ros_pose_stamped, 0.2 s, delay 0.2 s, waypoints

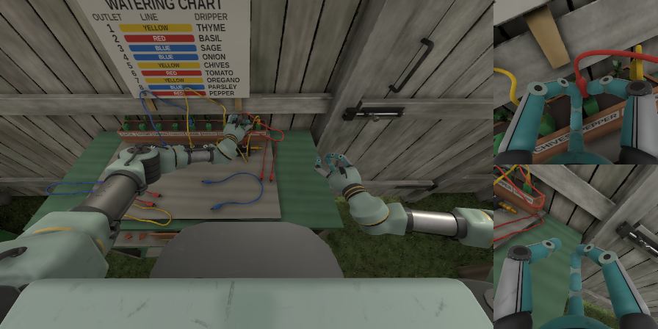R 479 -301 162, 97 10 -22, 10 -100 -1, 17, tips 0 -34 147, 8 4 147, -6 3 146. L 745 33 129, 97 -20 -11, -18 -97 18, 7, tips 0 25 130, 7 3 132, -2 0 132. Base. Head 0 53. Camera 98 -2 632, 60 0 -80, 0 -100 0
right_pose: {position: {x: 0.4789, y: -0.3008, z: 0.1616}, orientation: {x: -0.780, y: -0.037, z: -0.623, w: 0.033}}
right_gripper: {position: 0.0173}
right_thumb: {thumb_x: 0.0000, thumb_y: -0.0342, thumb_z: 0.1466}
right_index: {index_x: 0.0079, index_y: 0.0040, index_z: 0.1471}
right_middle: {middle_x: -0.0062, middle_y: 0.0031, middle_z: 0.1456}
left_pose: {position: {x: 0.7448, y: 0.0332, z: 0.1291}, orientation: {x: 0.745, y: -0.009, z: 0.655, w: 0.127}}
left_gripper: {position: 0.0072}
left_thumb: {thumb_x: 0.0000, thumb_y: 0.0251, thumb_z: 0.1299}
left_index: {index_x: 0.0066, index_y: 0.0029, index_z: 0.1320}
left_middle: {middle_x: -0.0025, middle_y: 0.0001, middle_z: 0.1324}
base: {forward: 0.0000, left: 0.0000, turn_left: 0.000}
head: {pan: -0.002, tilt: 0.921}

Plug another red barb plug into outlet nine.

right_pose: {position: {x: 0.4805, y: -0.3008, z: 0.1618}, orientation: {x: -0.780, y: -0.036, z: -0.623, w: 0.033}}
right_gripper: {position: 0.0163}
right_thumb: {thumb_x: 0.0000, thumb_y: -0.0348, thumb_z: 0.1450}
right_index: {index_x: 0.0067, index_y: 0.0042, index_z: 0.1466}
right_middle: {middle_x: -0.0049, middle_y: 0.0034, middle_z: 0.1451}
left_pose: {position: {x: 0.7448, y: 0.0332, z: 0.1313}, orientation: {x: 0.746, y: -0.008, z: 0.653, w: 0.127}}
left_gripper: {position: 0.0227}
left_thumb: {thumb_x: 0.0000, thumb_y: 0.0114, thumb_z: 0.1221}
left_index: {index_x: -0.0205, index_y: 0.0118, index_z: 0.1051}
left_middle: {middle_x: 0.0204, middle_y: 0.0120, middle_z: 0.1054}
base: {forward: 0.0001, left: -0.0002, turn_left: 0.000}
head: {pan: 0.000, tilt: 0.920}
